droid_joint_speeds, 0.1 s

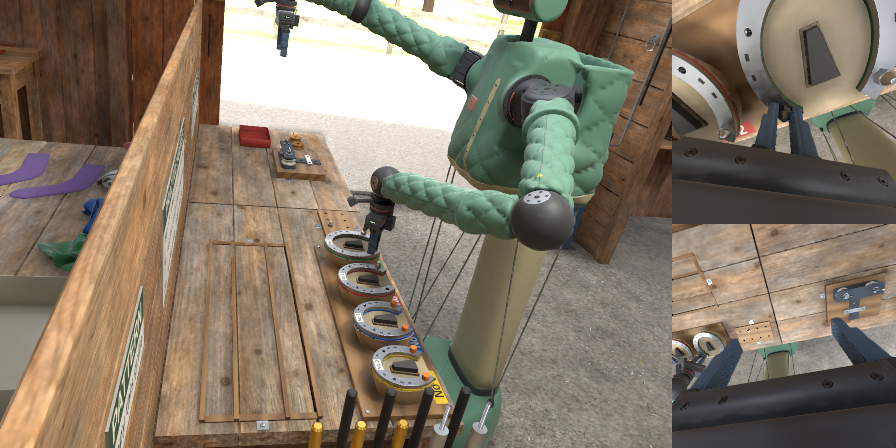R joints 111 51 -95 103 -75 98 -127, 756 -270 1370, 0 0 -100, 0 -100 0, 110. L joints 69 63 -99 134 -117 77 -142, 500 252 934, 0 0 -100, -59 -81 0, 15. Torso joints 827. Base. Camera 977 1530 1664, -24 -86 -44, -97 19 15

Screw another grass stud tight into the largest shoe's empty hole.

[0.00, 0.00, 0.00, 0.00, 0.00, 0.00, 0.00, 0.00, 0.00, 0.00, 0.00, 0.00, 0.00, 0.00, 0.00, 0.91, 0.000, 0.000, 0.000, 0.00]
